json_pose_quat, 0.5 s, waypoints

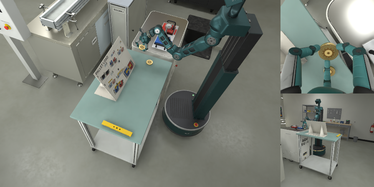R 580 -200 935, 23 -9 -97, -97 -12 -22, 54, tips 0 -31 150, 32 18 151, -32 19 151. Base. Camera 555 1093 2128, 0 -55 -83, -100 -7 5
{"arm": {"position": [0.580, -0.200, 0.935], "rotation": [0.042, -0.740, 0.660, -0.119], "gripper": 0.054, "thumb": [0.000, -0.031, 0.150], "index": [0.032, 0.018, 0.151], "middle": [-0.032, 0.019, 0.151]}, "base": [0.000, 0.000, 0.000]}

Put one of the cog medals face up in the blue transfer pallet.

{"arm": {"position": [0.437, -0.331, 0.983], "rotation": [0.015, -0.634, 0.769, -0.080], "gripper": 0.039, "thumb": [0.000, -0.019, 0.146], "index": [0.008, 0.006, 0.142], "middle": [-0.008, 0.007, 0.142]}}
